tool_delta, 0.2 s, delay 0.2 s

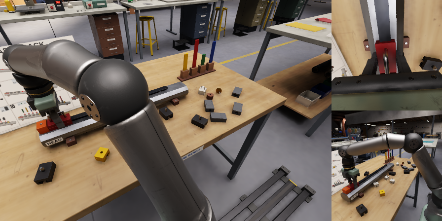R -373 402 408, 0 100 0, 51 0 -86, 38. Base. Head -30 41. Camera 1329, 0 66 76, 100 0 0

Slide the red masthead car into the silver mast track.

R499500500500500500518 B500500500
